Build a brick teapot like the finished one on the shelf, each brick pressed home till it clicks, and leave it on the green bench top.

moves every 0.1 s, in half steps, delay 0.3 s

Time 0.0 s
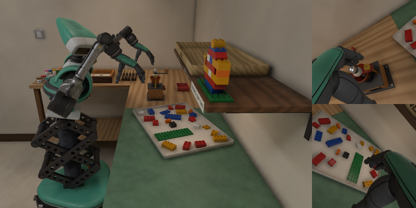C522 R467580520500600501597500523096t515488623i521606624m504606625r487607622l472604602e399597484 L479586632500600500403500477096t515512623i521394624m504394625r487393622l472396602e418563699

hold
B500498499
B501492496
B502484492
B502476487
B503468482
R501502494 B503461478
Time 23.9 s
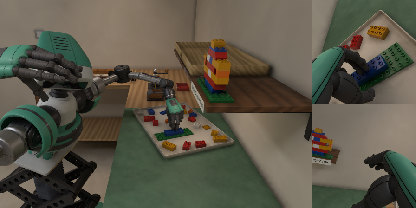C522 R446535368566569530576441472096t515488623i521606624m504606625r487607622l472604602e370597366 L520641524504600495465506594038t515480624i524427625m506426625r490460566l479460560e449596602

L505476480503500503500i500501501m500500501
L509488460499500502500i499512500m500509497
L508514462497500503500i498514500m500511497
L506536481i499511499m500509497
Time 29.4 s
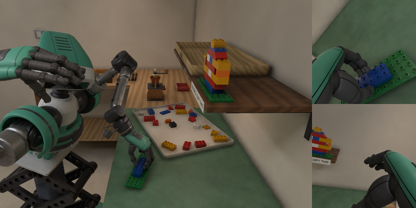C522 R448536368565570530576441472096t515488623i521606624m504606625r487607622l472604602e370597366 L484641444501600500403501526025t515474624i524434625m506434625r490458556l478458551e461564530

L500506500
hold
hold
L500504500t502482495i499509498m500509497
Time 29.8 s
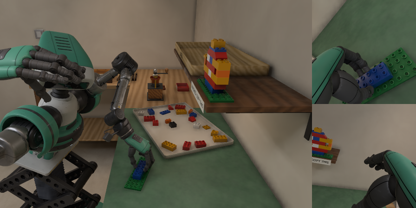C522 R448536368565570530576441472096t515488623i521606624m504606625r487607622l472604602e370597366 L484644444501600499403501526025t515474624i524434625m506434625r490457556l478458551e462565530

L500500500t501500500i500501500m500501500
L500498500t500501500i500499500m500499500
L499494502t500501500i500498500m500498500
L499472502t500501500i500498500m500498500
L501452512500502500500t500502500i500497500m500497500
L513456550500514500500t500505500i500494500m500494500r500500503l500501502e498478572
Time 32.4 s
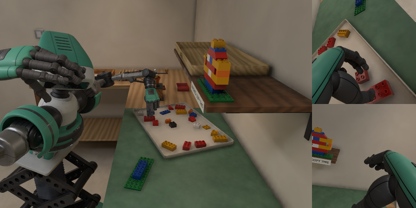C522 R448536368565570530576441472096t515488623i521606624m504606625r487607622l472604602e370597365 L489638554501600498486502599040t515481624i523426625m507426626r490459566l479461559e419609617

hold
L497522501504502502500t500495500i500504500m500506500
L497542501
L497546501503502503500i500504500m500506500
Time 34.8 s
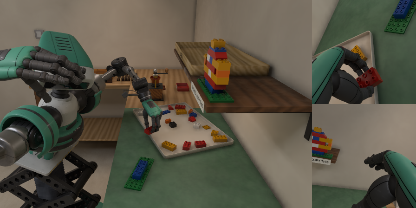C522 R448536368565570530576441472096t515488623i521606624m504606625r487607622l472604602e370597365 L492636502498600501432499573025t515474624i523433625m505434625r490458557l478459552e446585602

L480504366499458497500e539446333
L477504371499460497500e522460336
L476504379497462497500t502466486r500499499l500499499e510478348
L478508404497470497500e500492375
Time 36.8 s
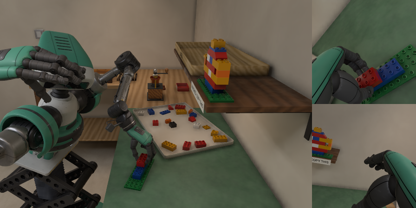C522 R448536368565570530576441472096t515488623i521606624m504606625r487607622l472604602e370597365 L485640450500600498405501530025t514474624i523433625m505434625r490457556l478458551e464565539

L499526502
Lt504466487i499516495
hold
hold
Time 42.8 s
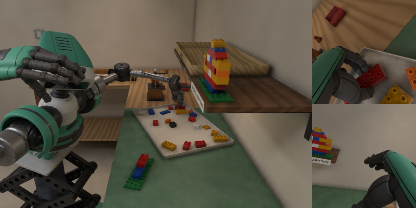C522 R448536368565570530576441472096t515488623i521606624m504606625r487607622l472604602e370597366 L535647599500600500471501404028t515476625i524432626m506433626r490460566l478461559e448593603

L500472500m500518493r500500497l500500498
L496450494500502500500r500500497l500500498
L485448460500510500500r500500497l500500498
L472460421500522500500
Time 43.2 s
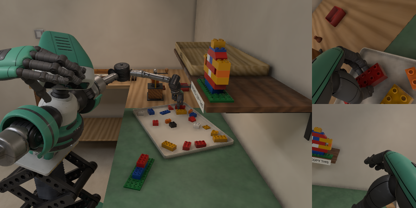C522 R448536368565570530576441472096t515488623i521606624m504606625r487607622l472604602e370597365 L536646599500600500471500404025t515473624i524432625m506433625r490460562l479460556e448593603

L462476390500530500500m498518492r500499497l500499498e492490503
L457486377500534500500e496488500
L456494370499534502500e507484490
L454496369499534502500r500499499l500499498e514482484
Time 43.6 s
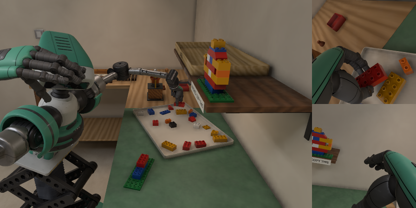C522 R448536368565570530576441472096t515488623i521606624m504606625r487607622l472604602e370597366 L532637588501600501462501408025t515473624i525432625m508433625r490460559l479460554e446592603

L454496369499536502500e519480478
L452496368497536501500e524480471
L455496367497536501500r499499499e529478465
L455494367498536499500e532474458
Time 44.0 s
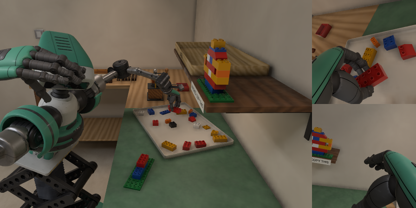C522 R448536368565570530576441472096t515488623i521606624m504606625r487607622l472604602e370597365 L523635562501600501441501419025t515473624i525432625m507433625r490459557l478458551e447588602

L455494367500536500500e537472449
L452494368499536502500e537472442
L453494367499536502500e536468435
L454492369497536501500e533470432
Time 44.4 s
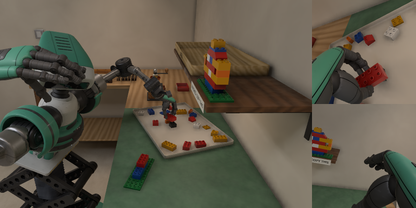C522 R448536368565570530576441472096t515488623i521606624m504606625r487607622l472604602e370597366 L515634536502600501423502437025t515473624i525432625m507433625r490458556l478458551e453584595

L454492369498536499500e533474423
L454492369498536499500e531478417
L456492370497536501500e527482416
L456492370497534501500e523484411
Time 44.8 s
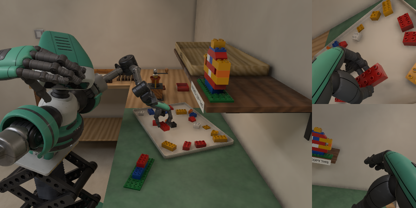C522 R448536368565570530576441472096t515488623i521606624m504606625r487607622l472604602e370597366 L506633509501600501409501458025t515473624i525432625m507433625r489458556l478458551e460577582

L456494370498536499500e518488407
L454494369498536499500e513490405
L454498369497536501500e507494402
L455500372497534501500
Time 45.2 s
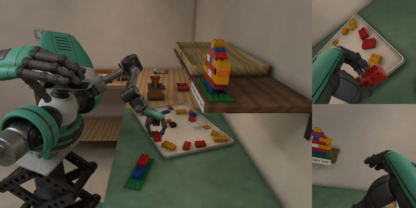C522 R448536368565570530576441472096t515488623i521606624m504606625r487607622l472604602e370597365 L497631482502600500402502481025t515473624i525432625m507433625r489458556l478458551e466573565

L458504375498534499500
L461504383498532499500
L468506402498528499500e492510426
L476508428498520499500
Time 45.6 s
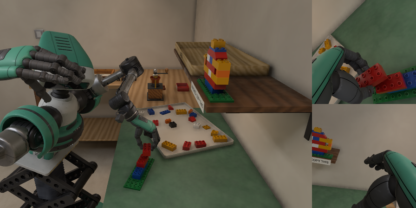C522 R448536368565570530576441472096t515488623i521606624m504606625r487607622l472604602e370597366 L488631456501600500400501506025t515473624i525432625m507433625r489458556l478458551e468572545

L487506461498512499500
hold
hold
hold
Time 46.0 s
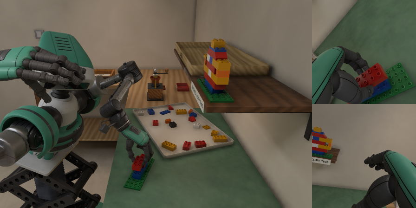C522 R448536368565570530576441472096t515488623i521606624m504606625r487607622l472604602e371597366 L482633438501600500403501522025t515473624i525432625m507433625r489458556l478458551e467574529

hold
hold
L496510505498506499500
L494520508498510499500
L496528509500510500500
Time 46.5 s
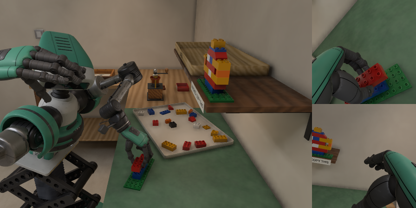C522 R448536368565570530576441472096t515488623i521606624m504606625r487607622l472604602e371597366 L482633437502600499403502524025t515473624i525432625m507433625r489458556l478458551e467575528

L499528506500504500500
L500522504
L499512502
L498506499
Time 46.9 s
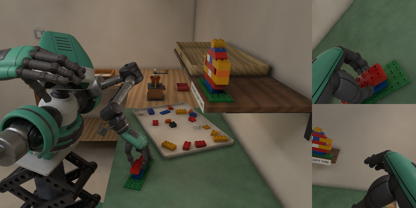C522 R448536368565570530576441472096t515488623i521606624m504606625r487607622l472604602e371597366 L481637438502600498405502530025t515473624i525432625m507433625r489458556l478458551e468576530

L498508499
L500512500
L499518502
L499524502
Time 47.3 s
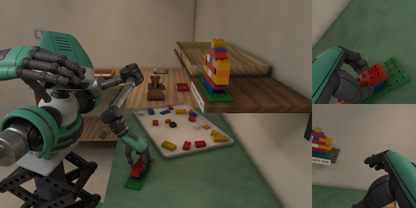C522 R448536368565570530576441472096t515488623i521606624m504606625r487607622l472604602e371597366 L481640438502600498404502529025t515473624i525432625m507433625r489458556l478458551e469578530

L499530502e500502496
L500530500e501506494
L499524502
hold
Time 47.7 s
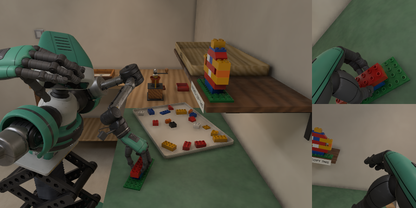C522 R447536368565570530576441472096t515488623i521606624m504606625r487607622l472604602e370597366 L481641438503600497404503529025t515473624i525433625m507433625r489458556l478458551e469578530

hold
hold
L499512502t502482495i498508498m499508497
L499504502t500501500i500501500m500501500
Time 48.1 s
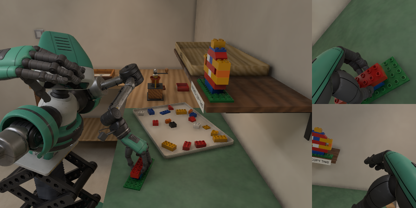C522 R447536368565570530576441472096t515488623i521606624m504606625r487607622l472604602e371597365 L481642438503600497404504529025t515474624i524433625m507434624r489458556l478458551e469578530

L499502502i500499500m500499500
L499496502t500501500i500499500m500499500
L499472502t500501500i500498500m500498500
L502446505501496498500t500502500i500498500m500498500
L520444529500480500500t500506500i500494500m500495500r500500503l500502503e491472516
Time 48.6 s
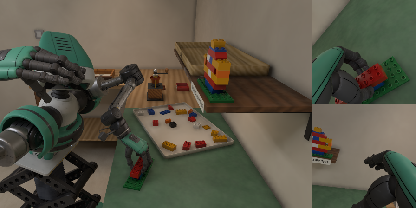C522 R448536368565570530576441472096t515488623i521606624m504606625r487607622l472604602e371597365 L482642438502600498404502529029t515476624i524432625m506432625r489458556l478458551e469578530

L538462557502460501500t500505500i500496500r500501504l500501503e494474528
L556480580502446501500t500503500r500502507l501502506e498482534
L560490591502438501500i499500500l501501503e502492538
L563496594501436503500t500499500r500500504e504498535
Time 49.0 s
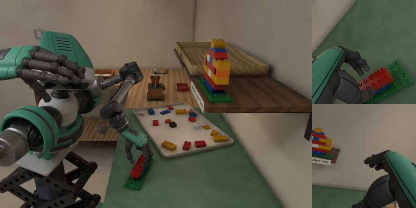C522 R448536368565570530576441472096t515488623i521606624m504606625r487607622l472604602e371597366 L483634440502600498403503525034t515478624i524429625m506429625r490458556l478458551e468575531

L563498594501434503500r500500502l500500502e503498532
L563508594502434501500r500500502e505504528
L562516592502436501500e506510529
L560524591502438501500r500500502l501500502e509516524
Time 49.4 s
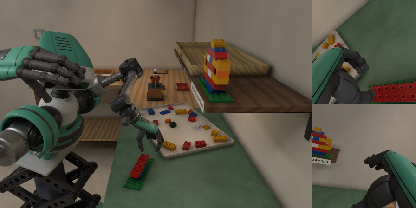C522 R448536368565570530576441472096t515488623i521606624m504606625r487607622l472604602e370597366 L492631455502600499401502490040t515481624i524426625m506426625r490460563l478460556e468572539

L558526586502440501500e509518524
L547522572502450501500e508516517
L535518553500464500500
L519512531500480500500
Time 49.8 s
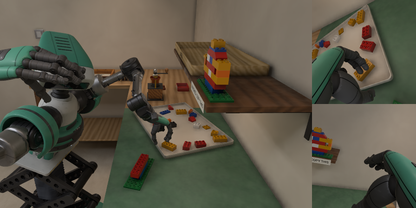C522 R448536368565570530576441472096t515488623i521606624m504606625r487607622l472604602e371597366 L506634477500600500418500443039t515480624i523426625m506426625r490460565l478460558e469574545

hold
hold
hold
hold
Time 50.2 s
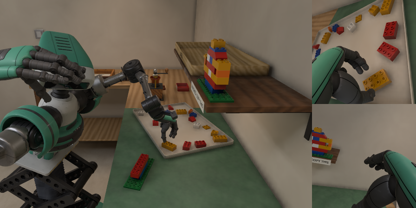C522 R448536368565570530576441472096t515488623i521606624m504606625r487607622l472604602e370597366 L513638488500600499436499423039t515480624i523426625m506426625r490459566l479460559e471577548

L496524500501502498500t500497500i500501500m500502500
L492544499501504498500t500495500i500504500m500504500
L492548499
L496532500t500496500i500503500m500504500
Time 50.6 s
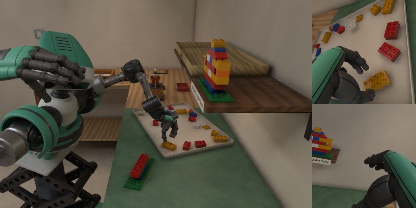C522 R448536368565570530576441472096t515488623i521606624m504606625r487607622l472604602e370597366 L513638488500600500437500423039t515480624i523426625m506426625r490459566l479460559e471577548

L497518501t500496500i500503500m500504500
Li500503500
Lt500501500i500499500m500499500
L500496500t501488497i500504499m500505498r500500498l500500499
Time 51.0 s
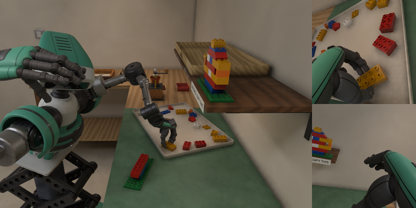C522 R448536368565570530576441472096t515488623i521606624m504606625r487607622l472604602e370597366 L512646488500600500435500424031t515476624i523430625m506430625r490459566l479460559e472581548

L500474500t502474492i499511497m499511496r500500497l500500497
L498450495500502500500t504466487i498516496m499516494e488472501
L481438469500518500500t503468487i498516495m499516494r500500497l501500497
L462444439502536501500t503468487i498518495m499517494r500500497
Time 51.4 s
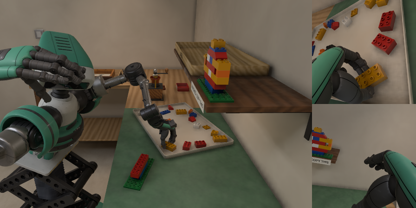C522 R448536368565570530576441472096t515488623i521606624m504606625r487607622l472604602e370597366 L512646488500600500435500424029t515475624i524430625m507431625r490459566l479460559e472581548

L447458414502552501500l501499498
L441468403500558500500r500500497l500500498e490482465
L438478399498562499500e487480461
L436482399498562499500i498517495m500517493r500499497l500500498
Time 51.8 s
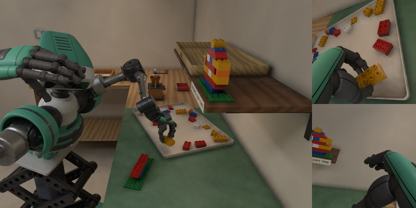C522 R448536368565570530576441472096t515488623i521606624m504606625r487607622l472604602e370597366 L509636482500600500427500432025t515472624i523431625m506431625r490460562l479460556e470576546

L436490399498562499500
L438498399498562499500
L439506402498562499500r500499498l500499498e495506458
L443508408497558501500e496510461
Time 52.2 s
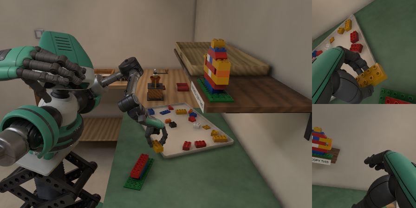C522 R448536368565570530576441472096t515488623i521606624m504606625r487607622l472604602e371597365 L497631462501600501405501468025t515472624i523431625m506432625r490460559l479460553e468572538

L453510424497546501500e495510463
L467514443497534501500r500499499l500499500
L482508468498520499500
hold
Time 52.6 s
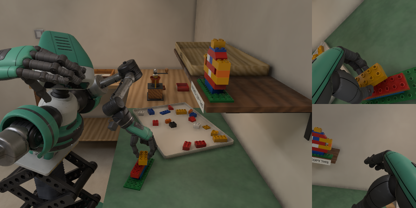C522 R448536368565570530576441472096t515488623i521606624m504606625r487607622l472604602e370597366 L485631442502600500401502510025t515472624i523432625m506432625r490458557l478459551e467573529

hold
L501500503
hold
hold
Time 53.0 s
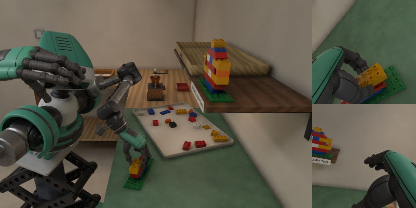C522 R448536368565570530576441472096t515488623i521606624m504606625r487607622l472604602e370597366 L480633434502600499404502526025t515472624i523432625m506432625r490457556l478458551e467575525

L499504502499504502500
L497508503497506501500
L497510503498506499500
L497510501
